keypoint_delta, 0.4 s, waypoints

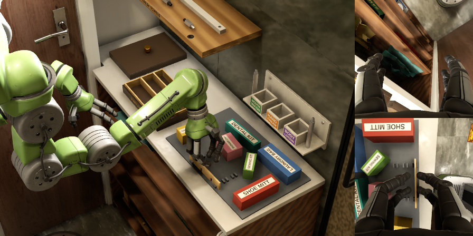R 74 1266 1200, 20 95 -22, -83 4 -56, 11, tips 18 -14 147, 18 14 147, -18 14 146, -18 -14 146. L -306 1382 1498, 32 93 19, -93 27 24, 126, tips 18 74 147, 18 -74 147, -18 -74 147, -18 74 147. Base. Camera 2152, -1 68 74, 100 1 0

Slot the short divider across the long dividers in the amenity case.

R506509496498498486498496486t500500500i500500500m500500500r500501500 L500500500499500500499500500 B500500500
